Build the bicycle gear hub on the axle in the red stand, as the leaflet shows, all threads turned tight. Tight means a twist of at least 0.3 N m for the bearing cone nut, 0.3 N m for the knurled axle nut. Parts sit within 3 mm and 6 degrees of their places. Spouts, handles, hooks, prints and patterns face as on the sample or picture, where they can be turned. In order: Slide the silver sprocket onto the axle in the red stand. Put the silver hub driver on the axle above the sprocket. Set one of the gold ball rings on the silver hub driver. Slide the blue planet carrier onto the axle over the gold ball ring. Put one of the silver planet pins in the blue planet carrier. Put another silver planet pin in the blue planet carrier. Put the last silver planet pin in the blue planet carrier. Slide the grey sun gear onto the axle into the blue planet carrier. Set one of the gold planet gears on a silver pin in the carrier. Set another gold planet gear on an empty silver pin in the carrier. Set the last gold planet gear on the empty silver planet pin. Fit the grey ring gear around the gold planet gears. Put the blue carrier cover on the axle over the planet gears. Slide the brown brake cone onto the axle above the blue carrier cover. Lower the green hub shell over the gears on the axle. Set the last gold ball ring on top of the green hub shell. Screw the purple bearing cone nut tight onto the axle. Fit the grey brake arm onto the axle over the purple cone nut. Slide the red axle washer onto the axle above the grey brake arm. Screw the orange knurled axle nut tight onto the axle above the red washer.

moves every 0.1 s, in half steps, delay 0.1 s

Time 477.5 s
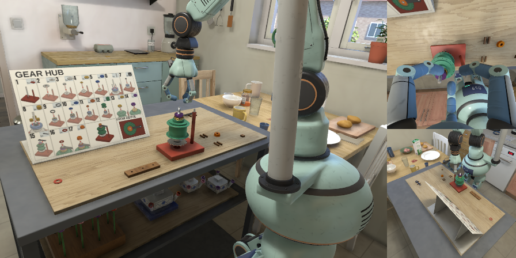C523 R498571479500600499600500506030t500477632i520511631m480512631e556452444

R520528599501508498500m498501501
R522534600503510500500t500499500
R520534596503510500500
R520536596503510500500
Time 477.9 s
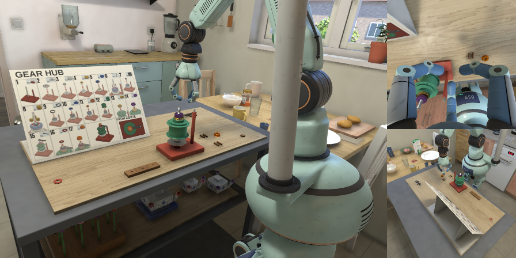C523 R502577501500600499600500499033t500476633i521512632m479512632e550456454

R521538597503508500500
R521538597502508501500
R520538596502510501500
R520538599503510500500
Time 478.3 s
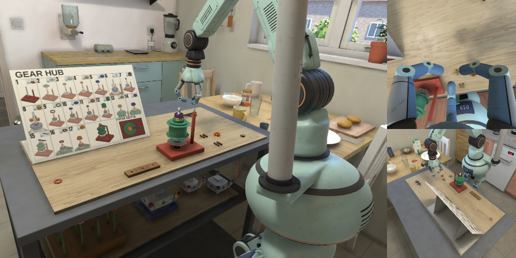C523 R507586522500600499600500492033t500475633i522512632m478512632e545464467

R520538596501508498500
R519538598501508498500
R516536598503510500500
R514534597502510501500
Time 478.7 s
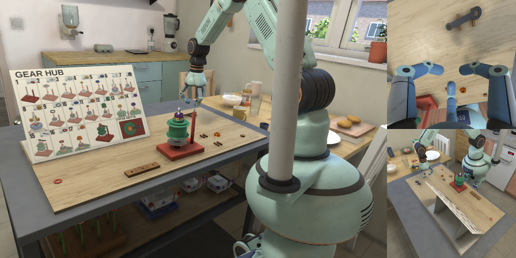C523 R511594543500600499599499486033t500475633i522512632m478512632e543475482

R511534597502510501500
R508530592503508500500
R506526582503506500500
R503518559502506501500
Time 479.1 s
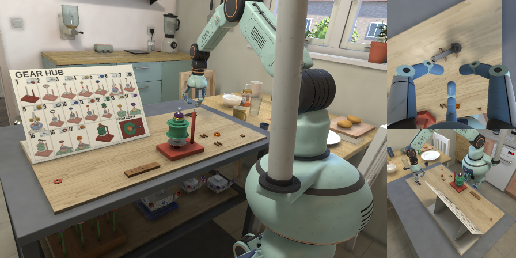C523 R513601564500600499598500479033t500475633i522512632m478512632e543489495

R501510534
R500502516
hold
R500500500
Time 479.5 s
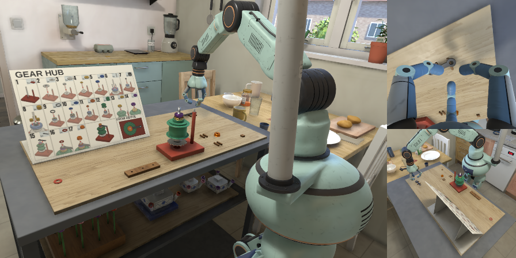C523 R513603571500600500597500477033t500475633i522512632m478512632e543497501

hold
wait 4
R500512500
R498526499
R498542499
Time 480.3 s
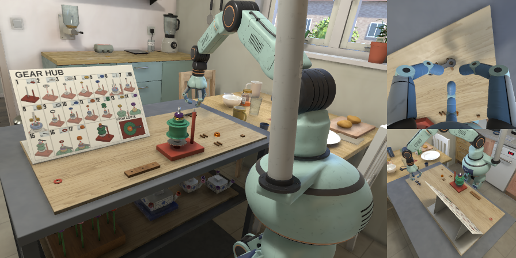C523 R513604571500600500597500477033t500475633i522512632m478512632e543497501

R500550500501500498500
R499542502
R500528500
R500514500
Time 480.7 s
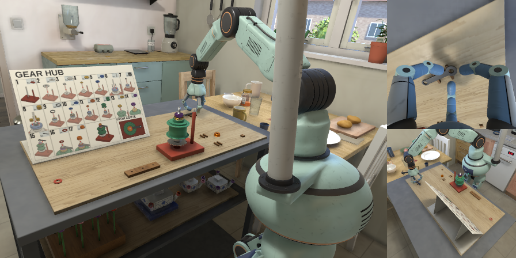C523 R513613571500600500597500477033t500475633i522512632m478512632e541503503

hold
Rt500505500i496498500m504498500
hold
Rt500505500i496498500
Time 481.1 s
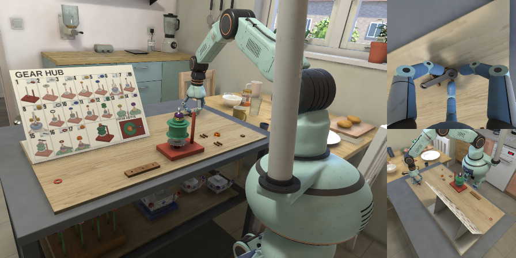C523 R513615571500600500597500477032t500476633i521512632m479512632e541503503

Rt500499500i496498500m504498501
Ri496498500
Ri496498500m504498500
Ri496498500m504498500
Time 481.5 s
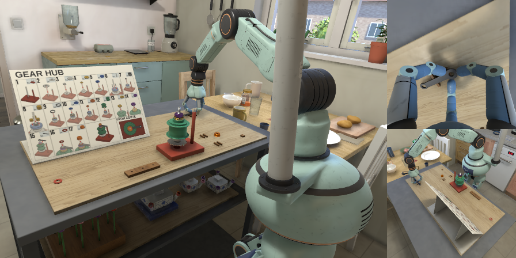C523 R513615571500600500597500477023t500479633i516509632m484510632e541503503

Ri496498500m504498500
Rt500503499i498499499m502499499
Rt500504498i497498497m503498497
Rt500506498i496498497m504498497
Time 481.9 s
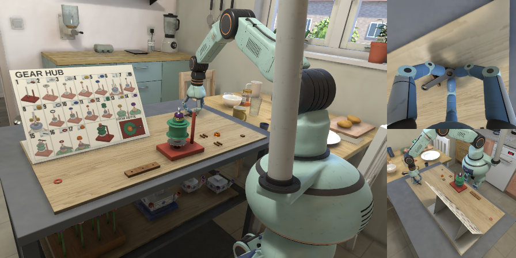C523 R513615571500600501597500477019t500478633i513508633m487508632e541503503

Ri495497497
Rt500504499
Rm504497498
Rt500505498i494496496m505497498
R500500500i493495495m506497497
R500490500
R500478497500496500500t500506497i491495494m507496496
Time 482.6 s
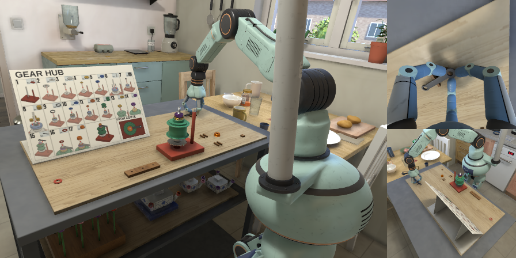C523 R513614571500600501597500477018t500480633i514508633m487508632e541503503

R497470482500482500500t500507496m508495495
R494470469500470500500i490494493m508495494
R492472462498464499500
R490476458498464499500t500509495i489494492m510494493
